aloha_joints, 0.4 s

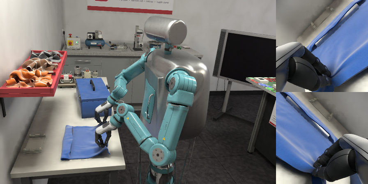R joints 41 42 -76 132 9 -90 80, 361 -135 53, 0 0 -100, 100 -1 0, 0, tips 15 38 125, 22 51 126, 4 51 125. L joints 18 22 -51 127 -5 -95 53, 367 89 54, 0 0 -100, -100 1 0, 0, tips 15 -36 125, 22 -49 125, 3 -49 124. Torso joints 387. Base. Camera 441 1133 768, -21 -91 -37, -98 20 6
[0.312, 0.382, -0.891, 2.213, -0.086, -1.663, 0.929, 0.00, 0.015, -0.036, 0.125, 0.022, -0.049, 0.125, 0.003, -0.049, 0.124, 0.711, 0.736, -1.324, 2.298, 0.158, -1.579, 1.394, 0.00, 0.015, 0.038, 0.125, 0.022, 0.051, 0.126, 0.004, 0.051, 0.125, 0.387, 0.000, 0.000, 0.000]

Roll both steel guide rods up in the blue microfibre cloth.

[0.348, 0.364, -0.867, 2.220, -0.053, -1.706, 0.904, 0.00, 0.019, -0.068, 0.111, 0.018, -0.030, 0.115, 0.005, -0.040, 0.120, 0.745, 0.731, -1.289, 2.302, 0.214, -1.600, 1.369, 0.00, 0.019, 0.069, 0.111, 0.019, 0.031, 0.116, 0.005, 0.042, 0.120, 0.387, 0.000, 0.000, 0.000]
